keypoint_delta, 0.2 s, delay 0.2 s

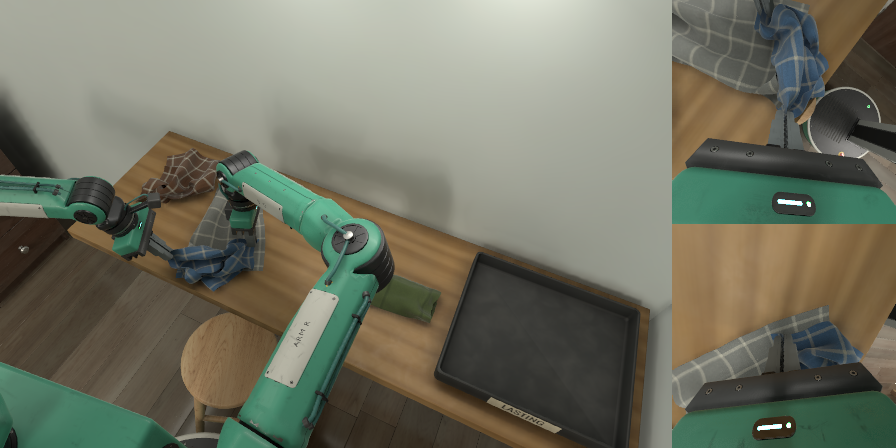R -200 911 627, 0 99 -16, -6 -16 -98, 2. L -378 869 563, 42 91 2, 3 0 -100, 3. Base. Camera 927, 0 80 60, 100 0 0

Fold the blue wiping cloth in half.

R501508500498499495499500504 L496500499500501504500501495 B500500500
